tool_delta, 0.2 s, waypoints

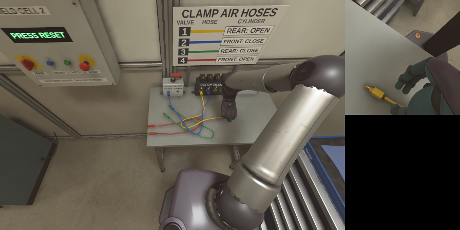R 318 690 449, 15 91 38, 12 36 -92, 24, tips 15 27 124, 24 66 125, 6 67 125, -10 40 66, -21 39 60. Base. Camera 763, 0 84 54, 100 0 0

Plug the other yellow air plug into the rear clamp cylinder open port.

R503506501499500507501t500500500i500500500m500500500r500500501l500500500 B500500500
